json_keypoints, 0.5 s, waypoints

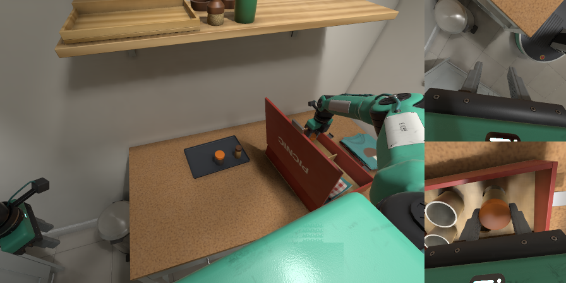R 540 -753 100, 0 0 -100, -1 -100 0, 47. L 445 287 274, 4 -11 -99, -94 -35 0, 44. Base. Head -24 48. Camera 127 -33 821, 61 -27 -75, -41 -91 0
{"right": {"points": [539.4, -753.0, 219.6, 540.2, -719.4, 99.6, 539.5, -786.7, 99.6]}, "left": {"points": [440.9, 300.7, 393.0, 415.4, 276.1, 273.9, 475.1, 298.3, 273.6]}, "base": [0.0, 0.0, 0.000], "head": [-0.418, 0.839]}

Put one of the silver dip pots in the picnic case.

{"right": {"points": [539.8, -751.1, 221.6, 541.0, -722.7, 101.6, 540.4, -779.7, 101.6]}, "left": {"points": [439.5, 300.2, 393.3, 414.9, 275.9, 274.1, 474.7, 298.1, 274.3]}, "head": [-0.417, 0.841]}
